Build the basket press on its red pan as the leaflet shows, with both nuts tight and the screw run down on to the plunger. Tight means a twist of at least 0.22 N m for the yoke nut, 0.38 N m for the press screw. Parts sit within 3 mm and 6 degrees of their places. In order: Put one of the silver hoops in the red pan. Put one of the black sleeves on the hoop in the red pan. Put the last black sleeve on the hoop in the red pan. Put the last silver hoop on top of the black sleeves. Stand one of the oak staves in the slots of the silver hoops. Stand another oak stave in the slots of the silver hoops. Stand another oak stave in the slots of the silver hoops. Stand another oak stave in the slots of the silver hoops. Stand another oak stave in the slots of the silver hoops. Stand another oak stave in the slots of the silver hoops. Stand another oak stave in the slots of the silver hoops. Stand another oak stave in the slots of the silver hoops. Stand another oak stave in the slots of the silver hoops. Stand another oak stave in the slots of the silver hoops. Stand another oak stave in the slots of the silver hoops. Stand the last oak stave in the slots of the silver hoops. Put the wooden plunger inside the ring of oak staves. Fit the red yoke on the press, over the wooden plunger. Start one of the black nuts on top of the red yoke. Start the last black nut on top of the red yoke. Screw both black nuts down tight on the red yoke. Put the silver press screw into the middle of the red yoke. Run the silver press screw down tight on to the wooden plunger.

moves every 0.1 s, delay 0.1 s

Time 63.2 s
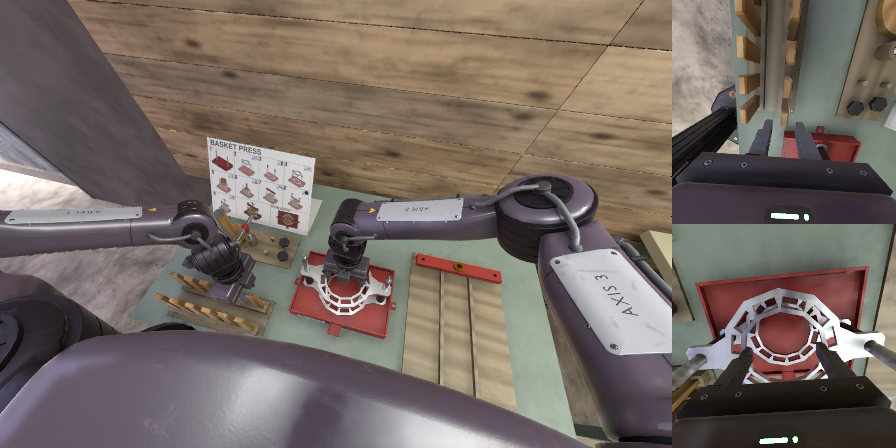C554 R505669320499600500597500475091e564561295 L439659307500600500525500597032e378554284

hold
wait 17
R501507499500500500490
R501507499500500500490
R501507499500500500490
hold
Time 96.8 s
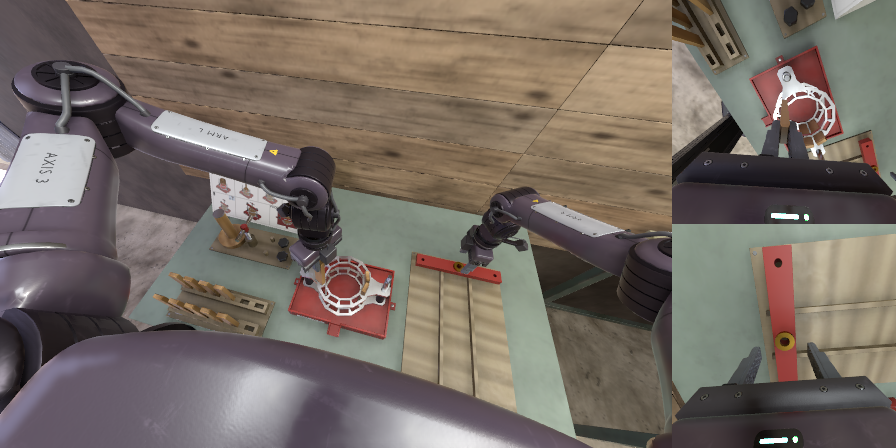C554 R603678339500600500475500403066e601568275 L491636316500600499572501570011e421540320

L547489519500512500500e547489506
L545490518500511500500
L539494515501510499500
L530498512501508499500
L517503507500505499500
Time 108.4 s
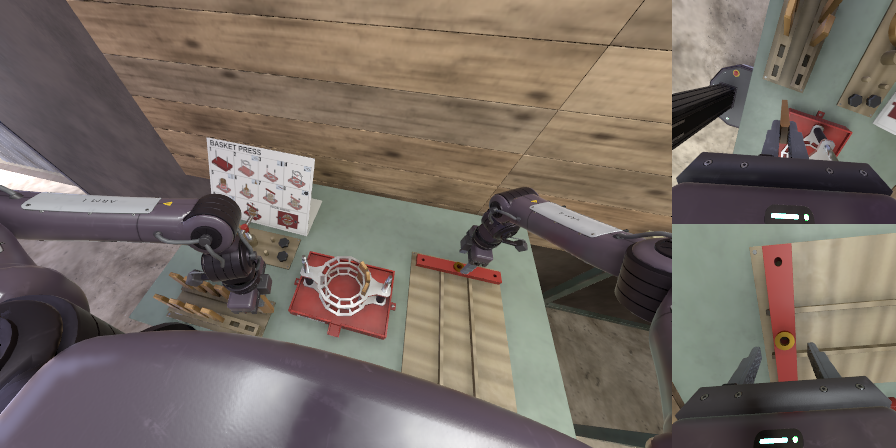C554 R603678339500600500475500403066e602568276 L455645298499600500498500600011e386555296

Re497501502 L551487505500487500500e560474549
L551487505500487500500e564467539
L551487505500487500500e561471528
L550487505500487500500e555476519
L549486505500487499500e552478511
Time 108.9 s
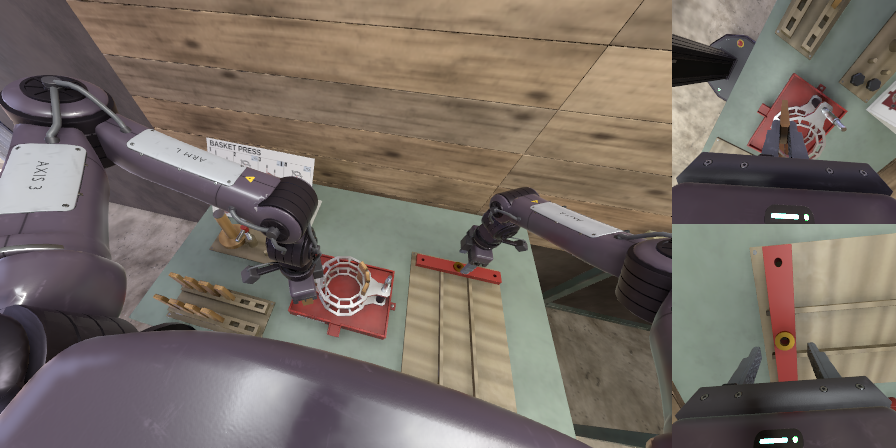C554 R603678339500600500475500403066e601568275 L483637301499600500474500597011e418542320

L547487505500488499500e548483506
L545489504500489499500e544483502
L538493504500491499500e538487499
L529498503500493499500
L516503501500495500500
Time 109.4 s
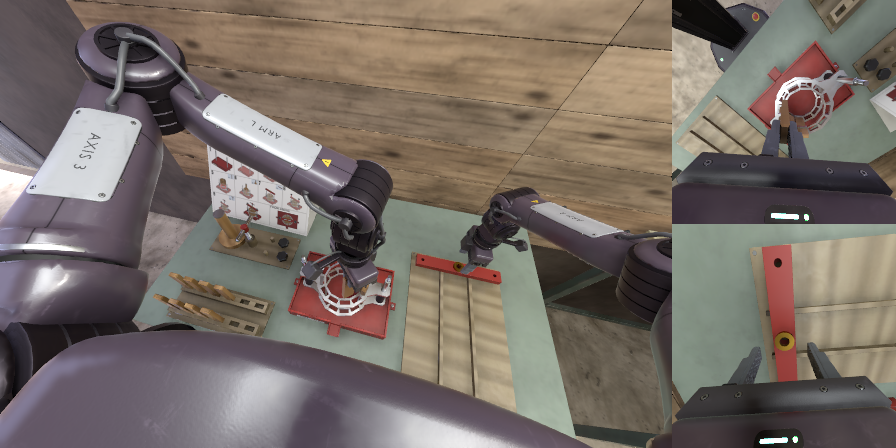C554 R603678339500600500475500403066e601568276 L508631304500600500454500589011e444532323

L506506501
L500505500
hold
L499501499
hold
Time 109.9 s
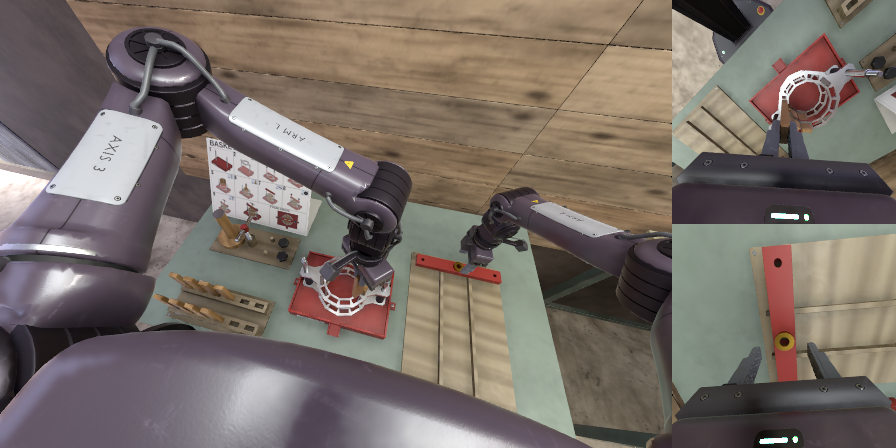C554 R603678339500600500475500403066e601568275 L513632305499600500450500587011e449534323

hold
hold
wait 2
L497501499
hold
L498500499
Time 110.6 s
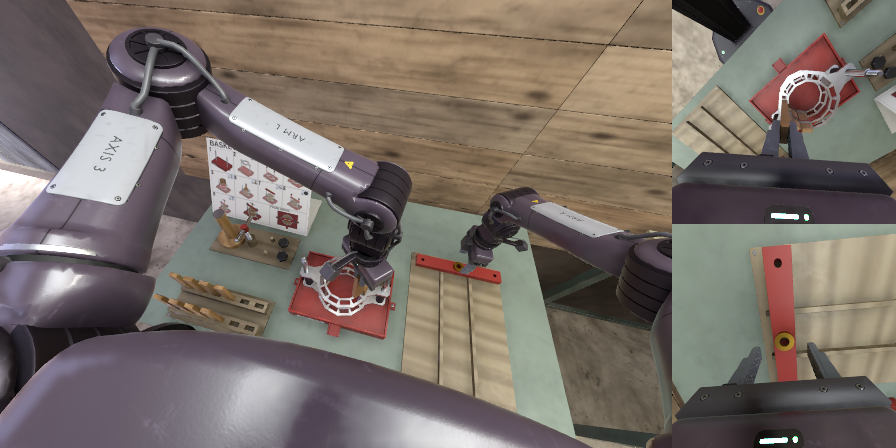C554 R603678339500600500475500403066e601568276 L513633305499600500450500587011e449534323

L498500499
hold
hold
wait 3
L500506499501499499500
L501511499
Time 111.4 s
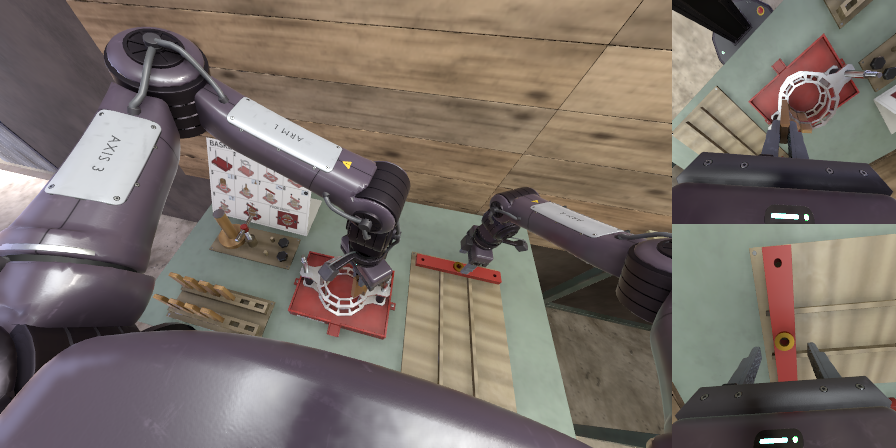C554 R603678339500600500475500403066e601568276 L513633305500600500450500587011e448534323

L500518499
L500524499
L500524499
L499522500
L499525499e505511501
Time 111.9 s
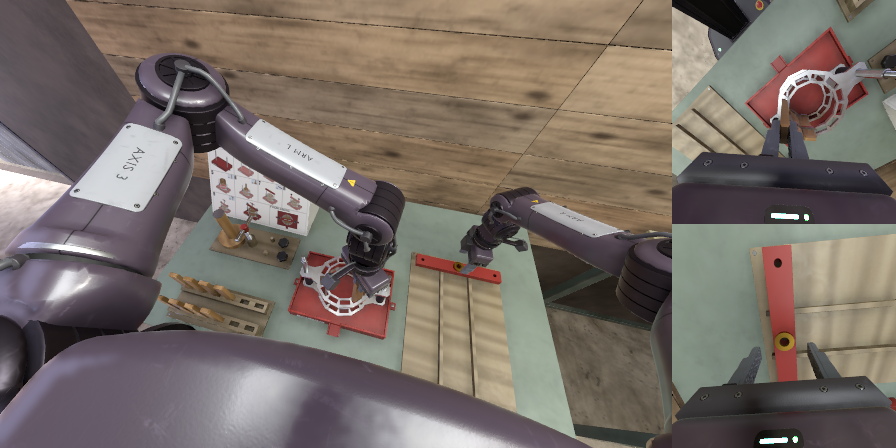C554 R603678339500600500475500403066e601568275 L513643305500600501449499586011e451540324

L499530499e506513501
L499533499
L499533499
L499529499
L499522499
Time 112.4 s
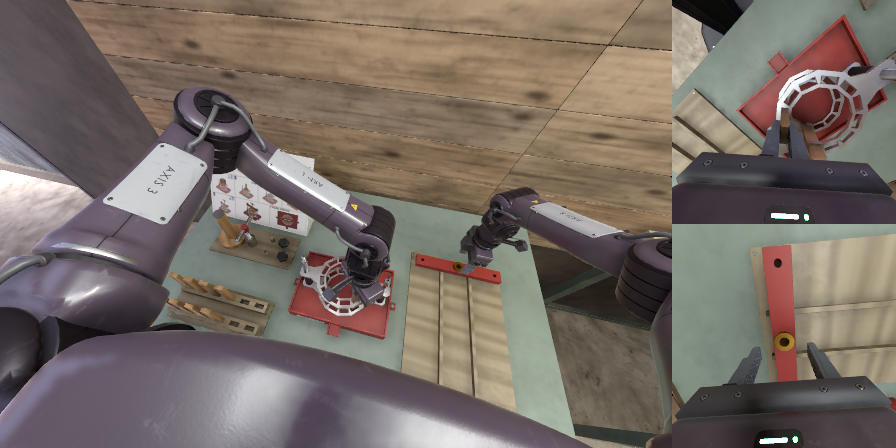C554 R603678339500600500475500403066e601568275 L513660305500600501449499586011e454549325

L499515499
L499510499
L499505499
L499502499
hold
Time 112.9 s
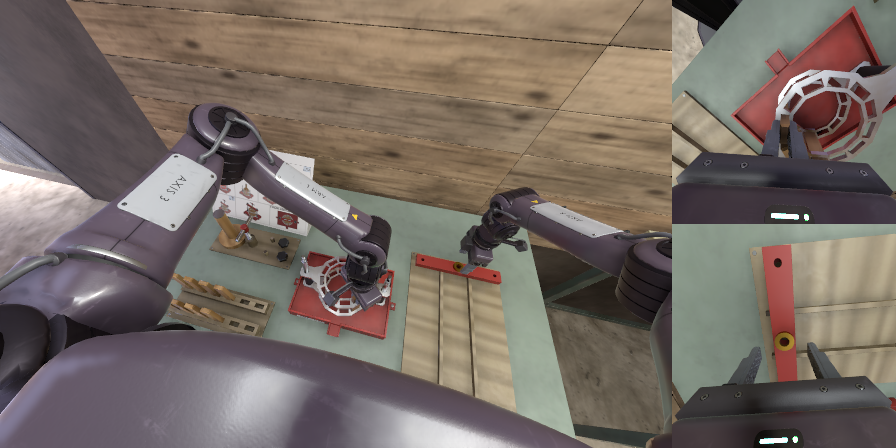C554 R603678339500600500475500403066e601568275 L513666305500600501449499586011e456555324

hold
L499500499500500500519
hold
hold
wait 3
L499500500
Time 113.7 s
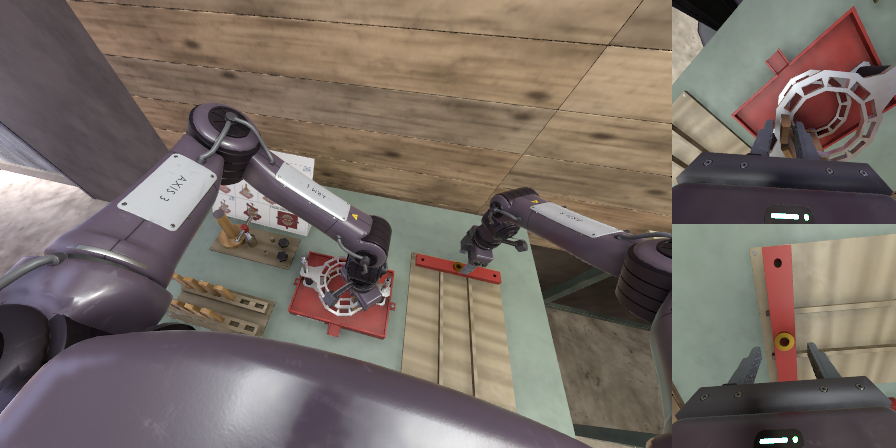C554 R603678339500600500475500403066e601568276 L513666305500600501449499586030e456555324

L499495500
L499487499e498489501
L497476499e494481502
Re496500503 L493469500500501500500e488477501
L480473501500504499500e477479501
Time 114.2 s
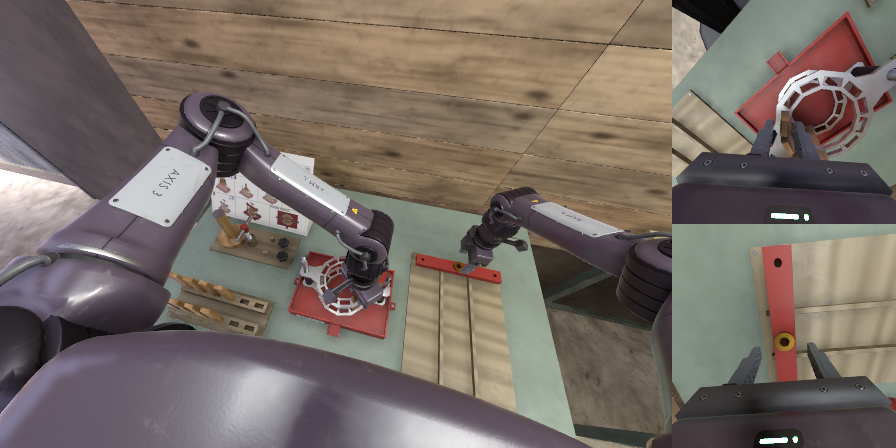C554 R603678338500600500475500403066e601568275 L513660305500600501449499586030e455550324

L465483501500508500500e464481501
L454492503500510500500e456484499
L447500504500511500500e453489495
L445504503500512500500e445499491
L446504503500513500500e440507486
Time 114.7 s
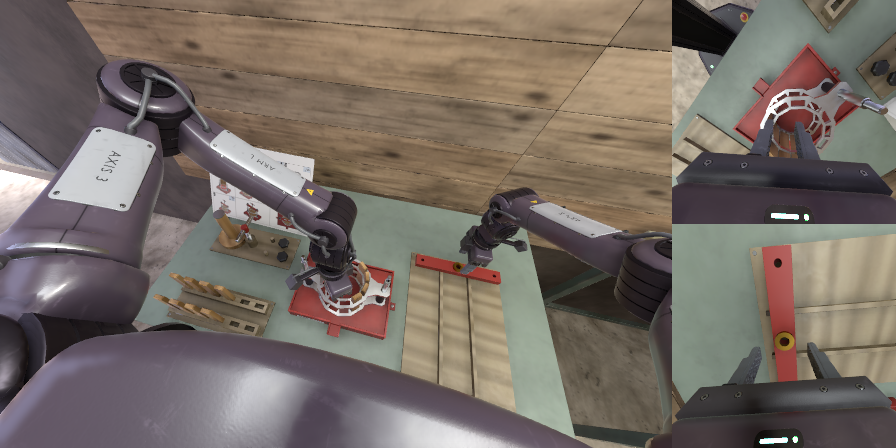C554 R603678339500600500475500403066e601568276 L494652307501600501463499593030e435541324

L445504503500513501500e434515478
L445505503500512500500e432520469
Re497502503 L445504503500512500500e435518460
L445504504500512501500e442514455
L446505504500513501500e450511451
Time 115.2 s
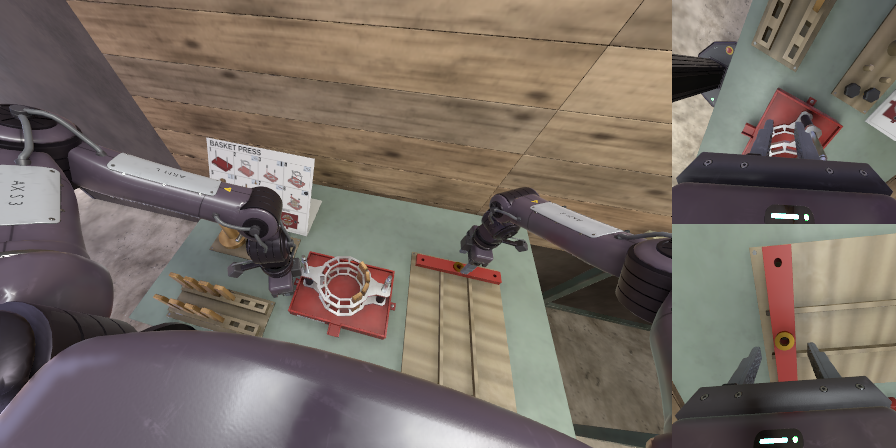C554 R603678339500600500475500403066e602568275 L464653309501600500486500599030e399548309

L445504504500513501500
L446504503500512500500
L447504503501512500500
L448504503501512500500
L451504503500512501500
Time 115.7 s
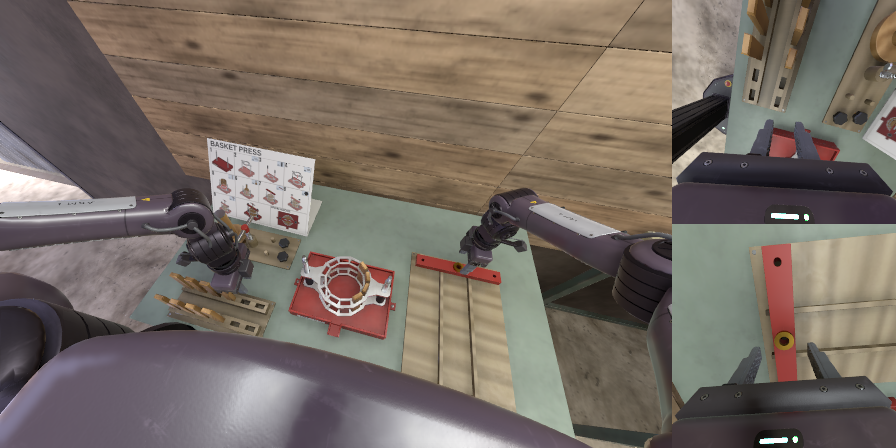C554 R603679339500600500475500403066e601569276 L435656312501600500509500600030e376552280

L459506503500510501500
L469508502500508500500
L482509501
L493508500500502501500
L499505499
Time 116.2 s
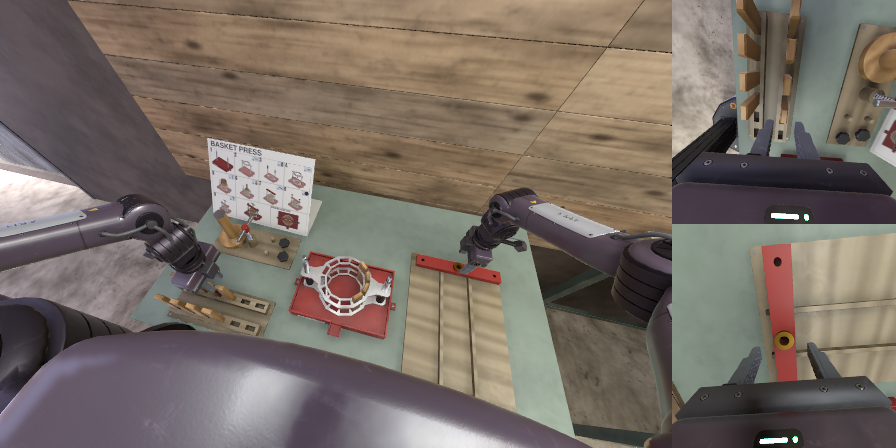C554 R603679339500600500475500403066e602569276 L415659313501600500525500597030e372552265

hold
hold
hold
hold
L502501499
hold
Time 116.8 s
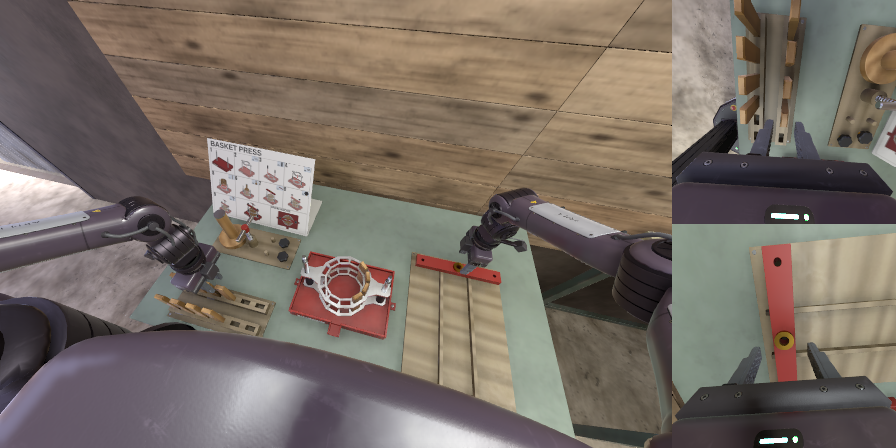C554 R603679339500600500475500403066e602569276 L414660313500600500526500597030e372552266

L502500498
hold
hold
hold
L500507499
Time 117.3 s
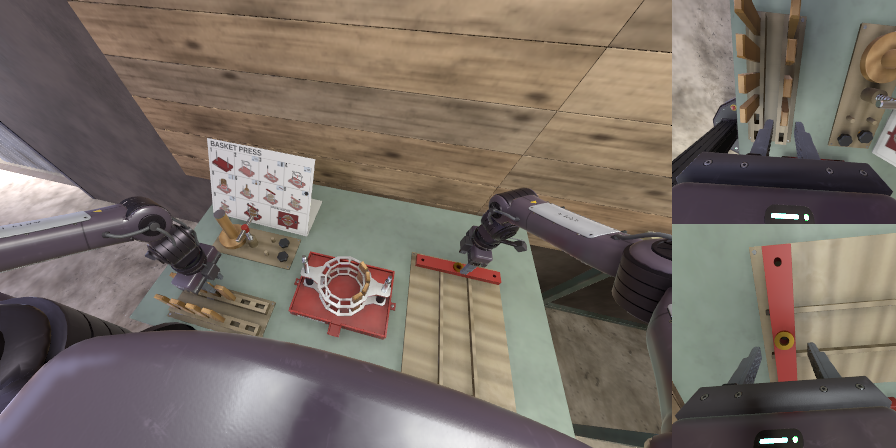C554 R603679339500600500475500403066e601569276 L415660313500600500526500597030e372552266

L500515499
L500522499
L501526499
L501522499501500500500
L500514499
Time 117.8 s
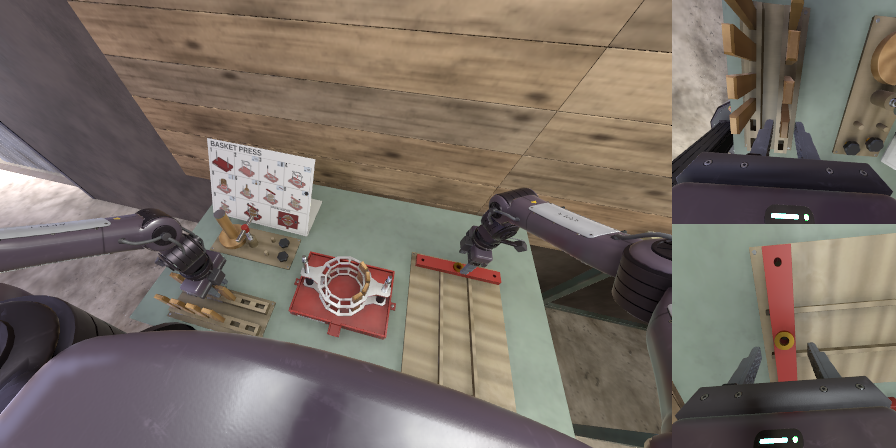C554 R603679339500600500475500403066e601569276 L415670313500600500526500597030e374553272

hold
L501501499
hold
hold
L500501499500500500470
hold
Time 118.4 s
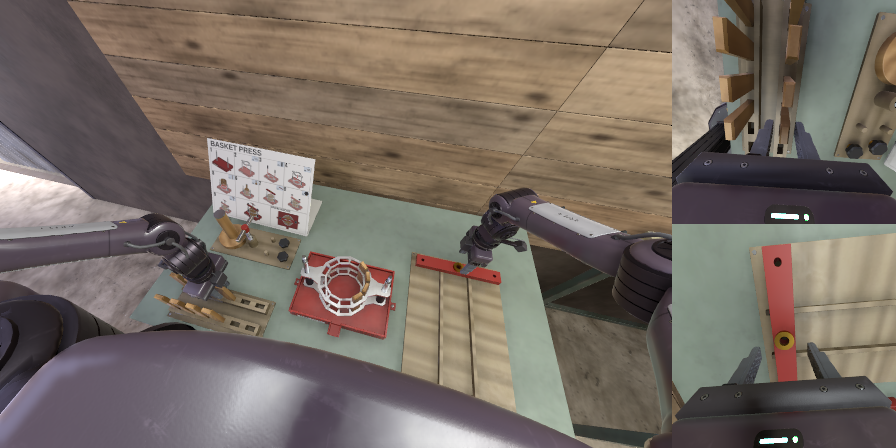C554 R603679339500600500475500403066e601569276 L415672313500600500525500597030e374553274

hold
hold
hold
hold
L501499499
L501494499
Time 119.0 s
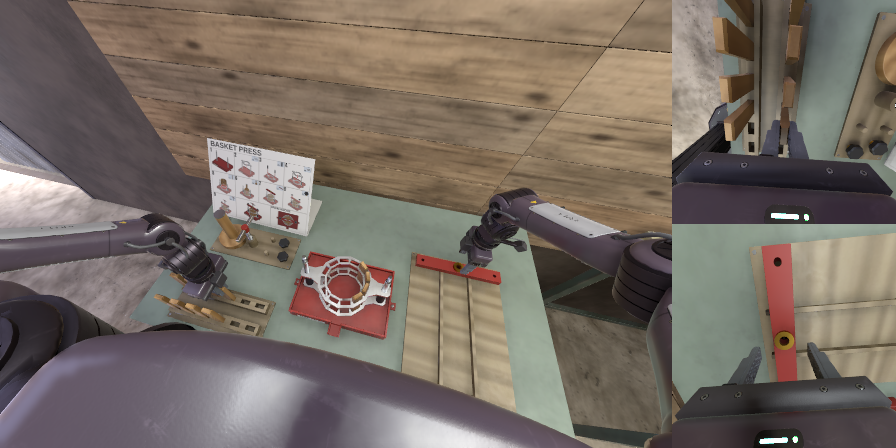C554 R603679339500600500475500403066e601569276 L415673313500600500525500597011e374553274

L500487499
L501475499
L504466500
L513465505500501500500
L525469513500502500500
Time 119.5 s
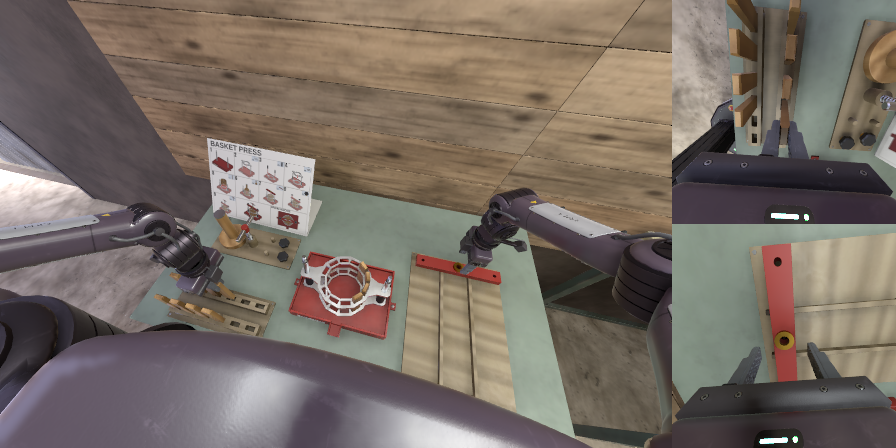C554 R603679339500600500475500403066e602569276 L415662314500600501526499597011e372552268

L536477520500503500500
L543484523499504500500
L546487525500504500500
L546488524500503500500
L545488523500503500500
